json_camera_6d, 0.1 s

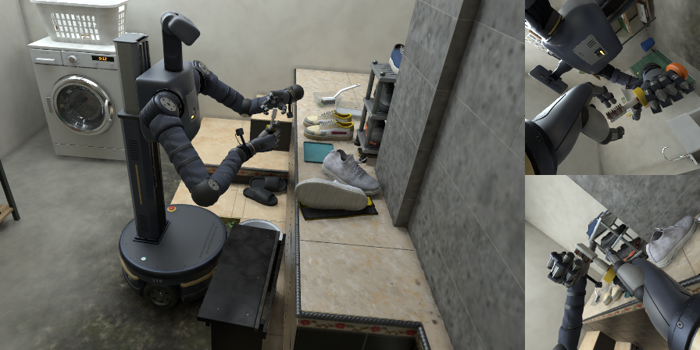R 30 -199 1670, 16 -61 78, 98 3 -18, 0, tips 69 94 77, 22 58 95, 5 49 89, -12 48 84, -29 50 77. L 52 -262 1606, 2 54 -84, 100 6 6, 49, tips 15 -15 124, 23 -79 125, 6 -79 125, -10 -39 64, -22 -39 59. Base. Camera 1564, 6 -85 -53
{"right": {"position": [0.030, -0.199, 1.670], "rotation": [-0.081, -0.793, -0.604, 0.984, 0.033, -0.176], "gripper": 0.000, "thumb": [0.069, 0.094, 0.077], "index": [0.022, 0.058, 0.095], "middle": [0.005, 0.049, 0.089], "ring": [-0.012, 0.048, 0.084], "little": [-0.029, 0.050, 0.077]}, "left": {"position": [0.052, -0.262, 1.606], "rotation": [-0.083, 0.837, 0.540, 0.996, 0.059, 0.062], "gripper": 0.049, "thumb": [0.015, -0.015, 0.124], "index": [0.023, -0.079, 0.125], "middle": [0.006, -0.079, 0.125], "ring": [-0.010, -0.039, 0.064], "little": [-0.022, -0.039, 0.059]}, "base": [0.000, 0.000, 0.000]}

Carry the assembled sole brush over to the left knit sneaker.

{"right": {"position": [0.030, -0.199, 1.671], "rotation": [-0.081, -0.794, -0.602, 0.984, 0.033, -0.176], "gripper": 0.000, "thumb": [0.064, 0.095, 0.080], "index": [0.022, 0.056, 0.092], "middle": [0.005, 0.049, 0.085], "ring": [-0.012, 0.047, 0.081], "little": [-0.029, 0.050, 0.077]}, "left": {"position": [0.051, -0.279, 1.621], "rotation": [-0.083, 0.837, 0.541, 0.996, 0.059, 0.061], "gripper": 0.050, "thumb": [0.015, -0.015, 0.124], "index": [0.023, -0.079, 0.125], "middle": [0.006, -0.079, 0.125], "ring": [-0.010, -0.039, 0.066], "little": [-0.021, -0.039, 0.059]}, "base": [0.000, 0.000, 0.000]}
